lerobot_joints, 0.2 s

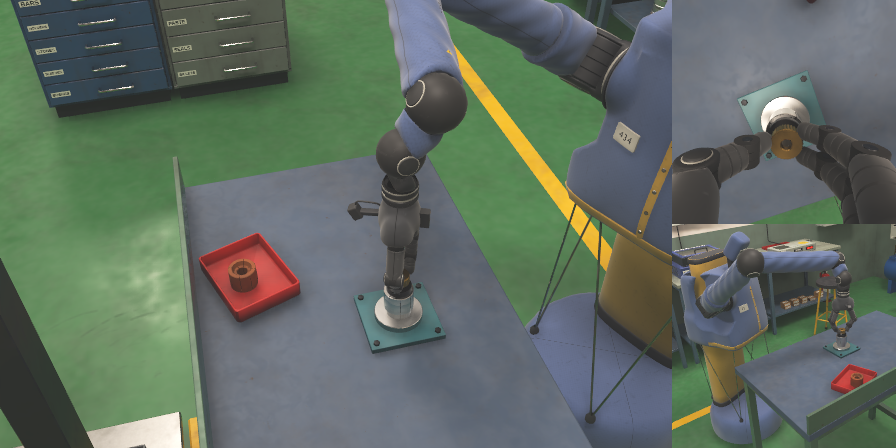R joints 127 17 -115 91 -77 35 -63, 795 -29 982, 0 0 -100, -73 -69 0, 26, tips 0 -24 176, 15 24 177, -15 25 177. Torso joints 466. Base. Camera 1358 667 1886, -40 -64 -66, -82 57 -5
{"j1.pos": 126.9, "j2.pos": 16.9, "j3.pos": -115.3, "j4.pos": 90.8, "j5.pos": -76.9, "j6.pos": 34.6, "j7.pos": -63.5, "grip.pos": 17, "thumb_x.pos": 0.0, "thumb_y.pos": -24.3, "thumb_z.pos": 175.8, "index_x.pos": 15.2, "index_y.pos": 23.6, "index_z.pos": 177.4, "middle_x.pos": -15.2, "middle_y.pos": 24.6, "middle_z.pos": 177.4, "t1.pos": 465.9, "forward.pos": 0.0, "left.pos": 0.0, "turn_left.pos": 0.0}

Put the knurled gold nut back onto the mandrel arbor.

{"j1.pos": 124.7, "j2.pos": 17.6, "j3.pos": -112.1, "j4.pos": 90.2, "j5.pos": -80.0, "j6.pos": 32.8, "j7.pos": -40.0, "grip.pos": 7, "thumb_x.pos": 0.0, "thumb_y.pos": 4.4, "thumb_z.pos": 163.0, "index_x.pos": 15.2, "index_y.pos": 0.2, "index_z.pos": 168.8, "middle_x.pos": -15.2, "middle_y.pos": 1.9, "middle_z.pos": 168.7, "t1.pos": 465.7, "forward.pos": 0.0, "left.pos": 0.0, "turn_left.pos": 0.0}
